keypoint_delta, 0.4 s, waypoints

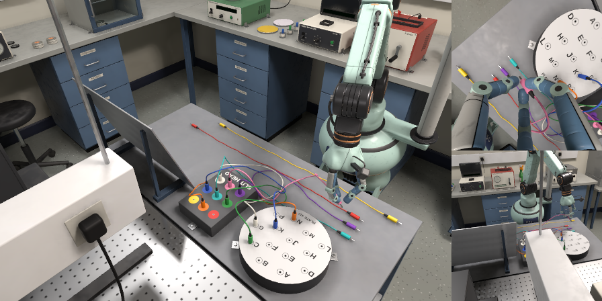R 259 632 581, -3 97 -24, -94 6 34, 14, tips 0 -23 147, 10 0 144, -11 0 145. Base. Camera 766, -3 63 78, 100 4 0

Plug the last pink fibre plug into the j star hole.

R480491442405498543431480526t500500500i484498493m515498492 B500500500
